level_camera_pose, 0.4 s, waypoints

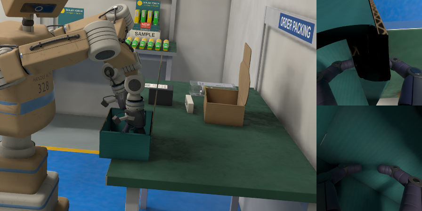R -32 566 1521, 7 100 7, -61 -1 79, 27, tips 0 -22 130, 0 22 130. L -43 549 1708, 39 92 2, 2 -3 100, 40, tips 0 23 130, 0 -33 131. Base. Camera 1347, 2 26 97, 100 -8 0
R492641630507600507439499579027t500500500i500500500 L489637677539592502502497600040t500500500i500500500 B500500500

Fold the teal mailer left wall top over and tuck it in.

R491643630507600506439500579037t500499500i500508506 L489637677539592503502497600020t500494496i500517494
